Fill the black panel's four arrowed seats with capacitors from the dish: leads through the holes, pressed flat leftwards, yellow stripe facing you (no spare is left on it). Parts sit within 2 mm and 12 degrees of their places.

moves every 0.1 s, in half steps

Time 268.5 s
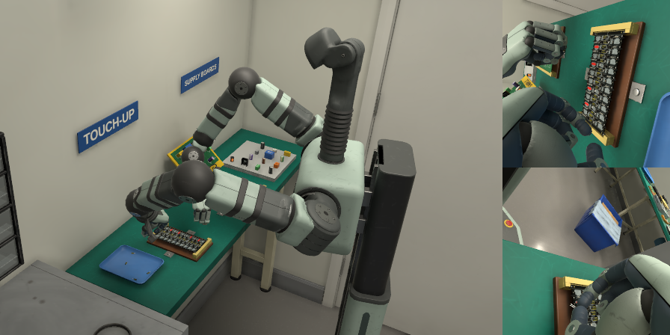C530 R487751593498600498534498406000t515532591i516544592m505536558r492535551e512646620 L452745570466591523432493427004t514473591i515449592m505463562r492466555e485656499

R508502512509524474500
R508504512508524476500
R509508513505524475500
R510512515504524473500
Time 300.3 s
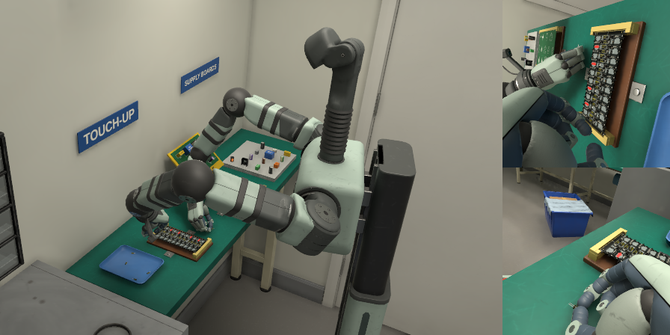C530 R494764603557581488478500402000t514532591i516544592m506537558r492535551e509669640 L452745570466591523432493427004t514473591i515449592m505463562r492466555e485656499

R503482501
R503484501
R502490499
hold
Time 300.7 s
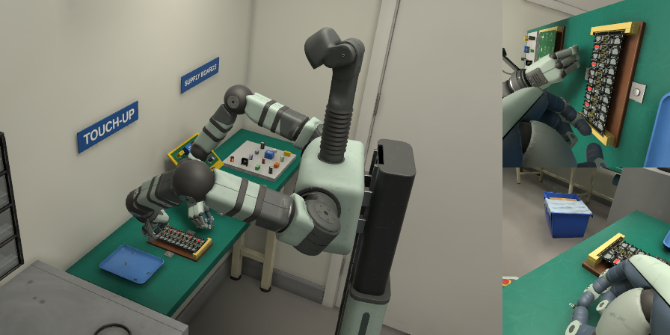C530 R494761603557581488478500402000t514532590i516544592m506537558r492535551e510667640 L452745570466591523432493427004t514473591i515449592m505463562r492466555e485656499

hold
hold
R499488496501496504500
R499476491502492511500
R497472488502484518500
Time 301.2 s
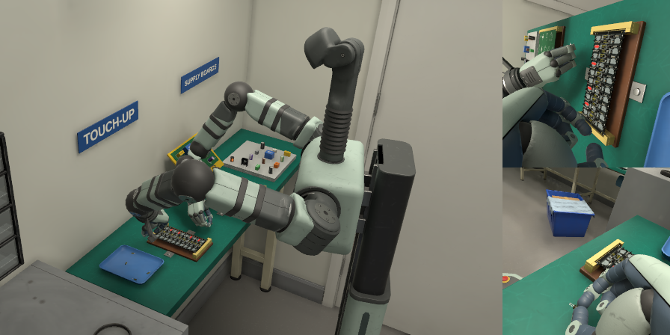C530 R493758602553584491483500402000t514532590i516544592m506537558r492535551e510664638 L452745570466591523432493427004t514473591i515449592m505463562r492466555e485656499

R497474485502478525500
R494478484502476528500
R493478483503476529500
R494480484502476528500
